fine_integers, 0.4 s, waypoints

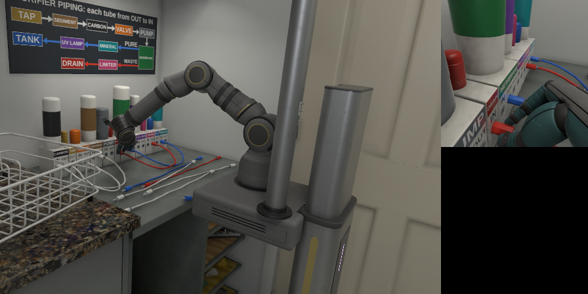R 639 13 56, 65 -4 -76, -6 -100 0, 6, tips 10 26 105, 13 50 107, 6 38 53. Base. Camera -332 924 447, 49 -84 -26, -85 -52 9
63873,1267,5642,29299,-846,10748,554,1049,2601,10508,1285,5014,10702,560,3816,5253,0,0,0

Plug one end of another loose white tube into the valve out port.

60598,2775,8642,29618,853,11171,1319,1249,2173,10430,1266,5666,10544,561,3689,5915,-9,10,2
